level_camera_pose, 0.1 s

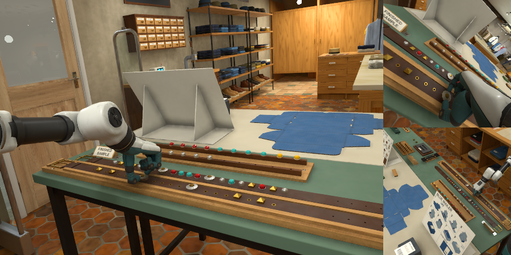R -156 321 699, 2 100 4, 51 -5 86, 13, tips 17 27 106, 17 65 108, 7 44 68, -10 41 60, -21 40 54. Base. Camera 343, -3 27 96, 100 10 0
R461580425502600504551495586013t500500500i500500500m500500500r500500500l500500500 B500500500

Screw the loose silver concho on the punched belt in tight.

R461580425504600503576495565000t500502499i501494497m500501499r500501498l500500499
